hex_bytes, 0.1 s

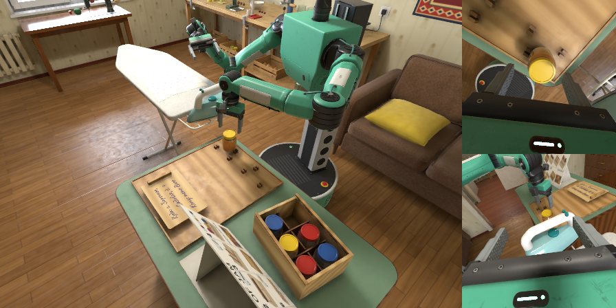R -120 479 1247, 32 28 -91, -95 10 -31, 110. L -9 662 906, -3 100 -3, -89 -1 47, 82. Base. Camera 803, 0 67 74, 100 1 0

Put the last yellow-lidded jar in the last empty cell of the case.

8008008008008008000007F580D7FD8007E97ED422800800800
